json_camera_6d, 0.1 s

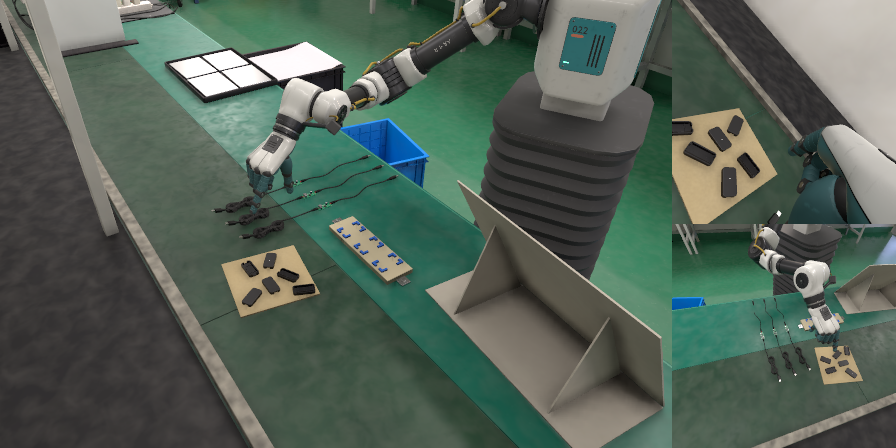R -138 -55 1168, -9 83 55, -59 40 -70, 72, tips 15 -12 123, 15 106 124, 6 43 74, -10 40 66, -22 39 59. Base. Camera 810, -1 -79 -61
{"arm": {"position": [-0.138, -0.055, 1.168], "rotation": [0.803, 0.385, -0.455, -0.590, 0.402, -0.700], "gripper": 0.072, "thumb": [0.015, -0.012, 0.123], "index": [0.015, 0.106, 0.124], "middle": [0.006, 0.043, 0.074], "ring": [-0.010, 0.040, 0.066], "little": [-0.022, 0.039, 0.059]}, "base": [0.000, 0.000, 0.000]}

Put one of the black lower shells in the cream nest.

{"arm": {"position": [-0.139, -0.014, 1.168], "rotation": [0.819, 0.373, -0.437, -0.570, 0.428, -0.702], "gripper": 0.072, "thumb": [0.015, -0.012, 0.123], "index": [0.015, 0.106, 0.124], "middle": [0.006, 0.043, 0.075], "ring": [-0.010, 0.040, 0.067], "little": [-0.021, 0.039, 0.059]}, "base": [0.000, 0.000, 0.000]}
